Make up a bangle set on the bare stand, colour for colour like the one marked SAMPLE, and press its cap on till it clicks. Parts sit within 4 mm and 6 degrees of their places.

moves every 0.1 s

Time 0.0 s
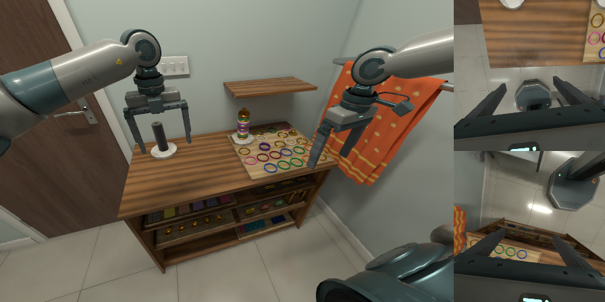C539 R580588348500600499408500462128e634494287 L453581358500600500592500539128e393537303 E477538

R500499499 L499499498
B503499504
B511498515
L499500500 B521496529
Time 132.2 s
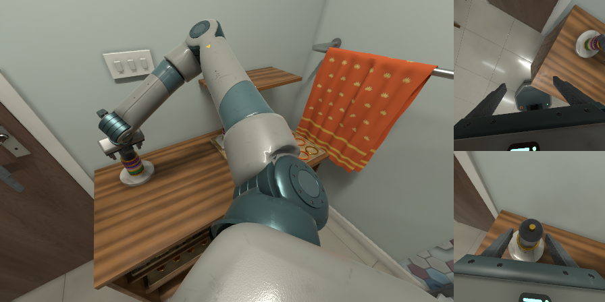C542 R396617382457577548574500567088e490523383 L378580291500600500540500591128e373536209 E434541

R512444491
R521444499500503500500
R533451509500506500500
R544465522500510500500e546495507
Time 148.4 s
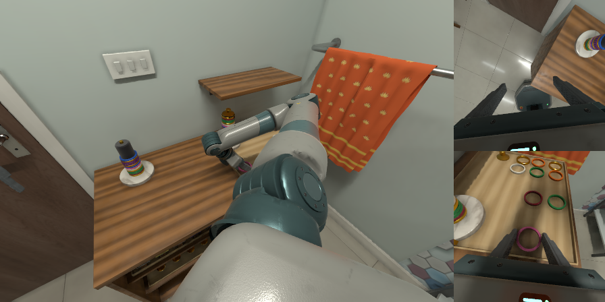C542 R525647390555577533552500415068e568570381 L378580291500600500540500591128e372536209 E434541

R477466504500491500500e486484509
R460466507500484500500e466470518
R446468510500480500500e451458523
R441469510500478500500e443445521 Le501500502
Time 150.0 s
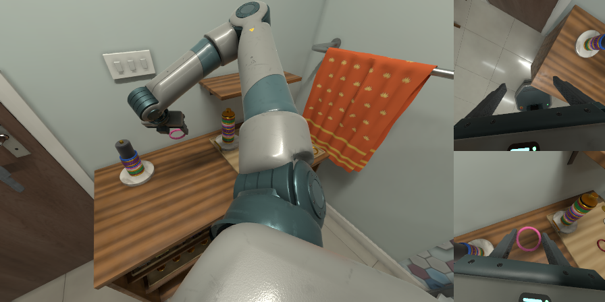C542 R447603397500577564600500501068e518514384 L378580291500600500540500591128e373536209 E434541

R439476489500477501500
R439480487500477501500
R439484485501477501500
R439487482500477501500e473495494
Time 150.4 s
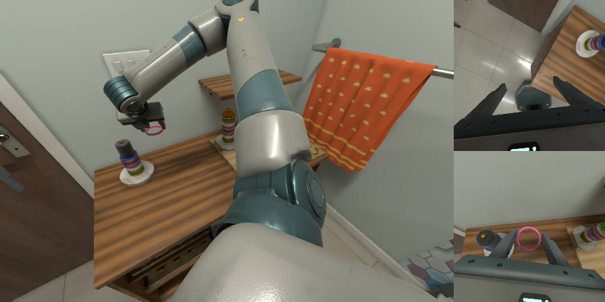C542 R425596393482577562596500528068e509508381 L378580291500600500540500591128e373536209 E434541

R438491480500477501500e472503497
R438494480500477501500e471505497
R441501479500478501500e470505496
R447507479500480501500e470506495
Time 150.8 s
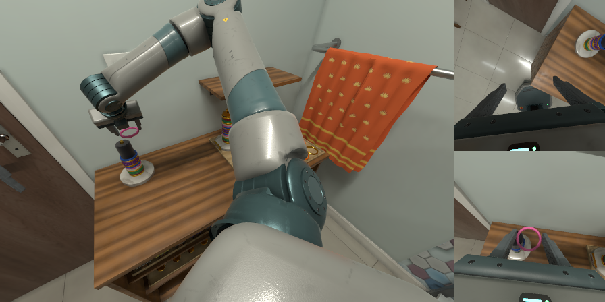C542 R403595386466577554585500553068e499508379 L378580291500600500540500591128e373536209 E434541

R463515484500485501500e475510498
R480518491e483512501
R493515496
hold
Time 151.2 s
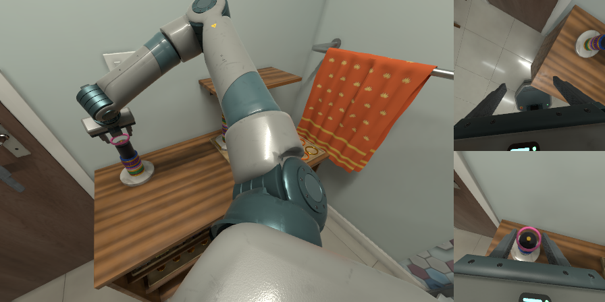C542 R395601383460577551579500561068e493511379 L378580291500600500540500591128e373536209 E434541

hold
hold
hold
R500504500
R500510501
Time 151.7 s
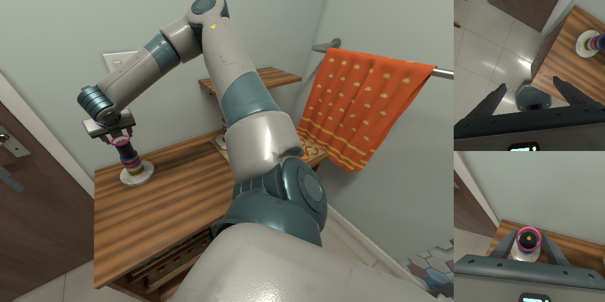C542 R395602383460577551579500561068e492512379 L378580291500600500540500591128e373536209 E434541

R500516500
R500521499
R501529498500499500500
R501537498e486523505
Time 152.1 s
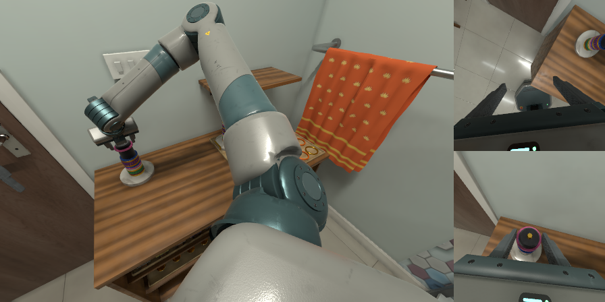C542 R395611383460577550579500562068e489515379 L378580291500600500540500591128e373536209 E434541

R501534499e487523505
R501525499500500500520
R500512499
R501504498
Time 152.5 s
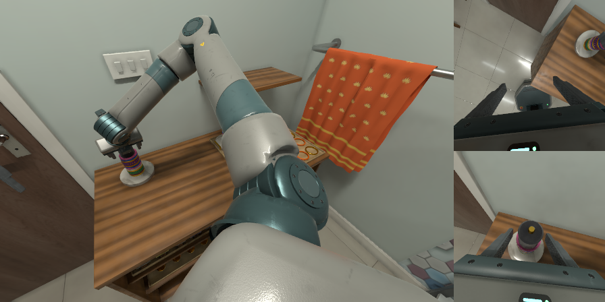C542 R395620383460577550579500562088e486521381 L378580291500600500540500591128e373536209 E434541

hold
hold
hold
R502485497
R505469494
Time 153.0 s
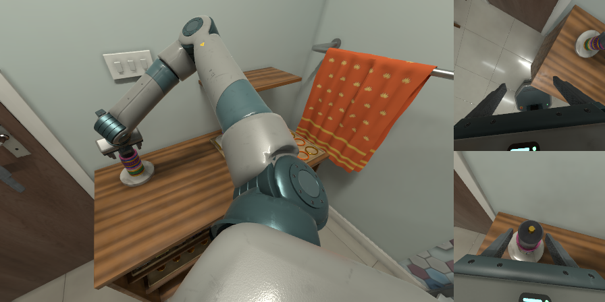C542 R395619383460577550579500562088e487521381 L378580291500600500540500591128e373536209 E434541

R510452492500501500500e518476496
R517445495500503500500e524474496
R530451506500508500500e531479499
R543463520500514500489e536487503
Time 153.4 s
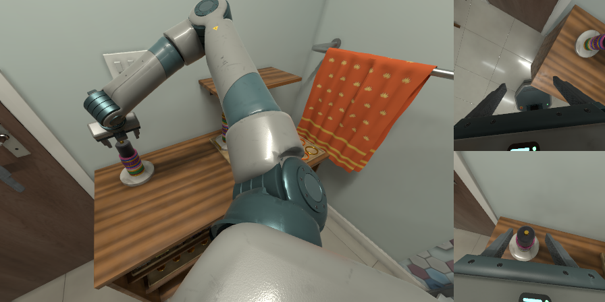C542 R400601383462577552581501559088e496512380 L378580291500600500540500591128e373536210 E434541

R553476530500518500500e540496507
R557482535500520500500e541502508
R559486536501520499500e541506509
R560488535501519499500
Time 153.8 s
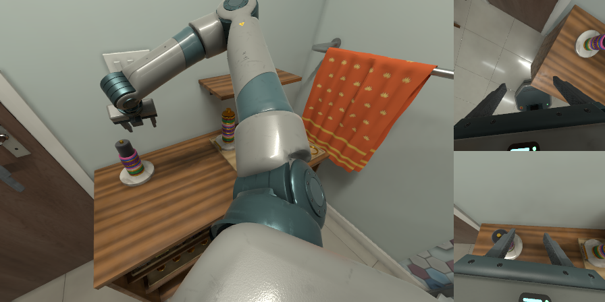C542 R420594394474577559592501540077e512511383 L378580291500600500540500591128e373536209 E434541

R561491533500518499500
R563495531500517499500
R564500528500516499500e548528509
R565504526501514499500
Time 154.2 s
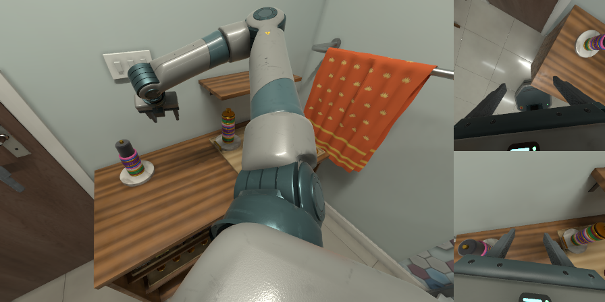C542 R441592405486577562598501520077e530518386 L378580291500600500540500591128e373536209 E434541

R565508524501513499500
R565511522501511499500
R559513517501509499500
R553515513501507499500
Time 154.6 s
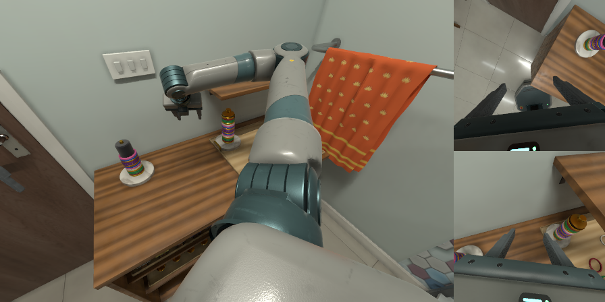C542 R463596413495577564600501508077e550539387 L378580291500600500540500591128e372536209 E434541

R548516510501505499500e535597495
R549519509501504499500e531600486
R552521509501504499500e532588478
R557524508501504499500e539569470
